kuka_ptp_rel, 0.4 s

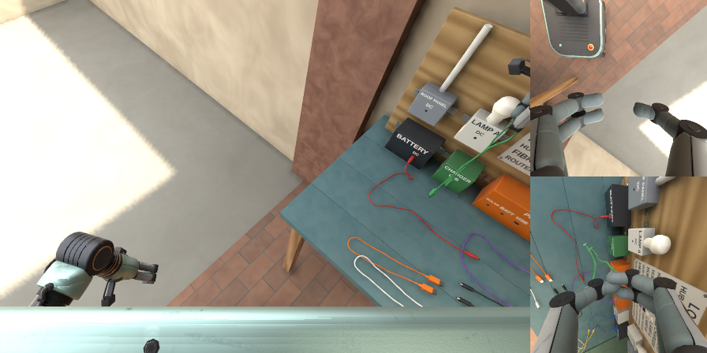R joints 28 52 100 36 -111 45, 519 -543 407, 25 -31 -92, 66 -64 39, 0, tips 0 -6 130, 12 -6 128, -12 2 131. L joints -32 33 119 28 -83 -75, 257 343 77, 0 0 -100, 0 100 0, 36, tips 0 27 129, 12 -26 131, -12 -26 131. Torso joints 910. Base. Head 0 58. Camera 121 -1 817, 52 0 -85, 0 -100 0

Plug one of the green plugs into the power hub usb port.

R: PTP_REL {A1 -5.62, A2 6.11, A3 2.29, A4 5.02, A5 5.92, A6 -30.08}
R: GRIP(0.5)
L: PTP_REL {A1 0.06, A2 -0.03, A3 -0.04, A4 0.00, A5 -0.04, A6 -0.04}
L: GRIP(36.4)
